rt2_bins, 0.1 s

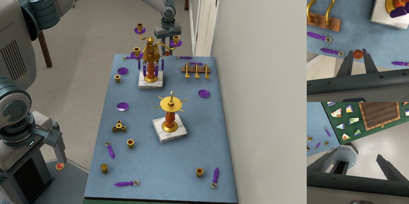R 478 -210 1180, 0 0 -100, 0 -100 0, 128. L 271 814 809, 0 0 -100, -66 -75 0, 31. Base. Camera 893 -414 1821, -35 61 -71, 87 50 0

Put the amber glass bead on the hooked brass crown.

0 128 128 128 128 128 128 0 131 120 149 128 128 128 213 128 128 128
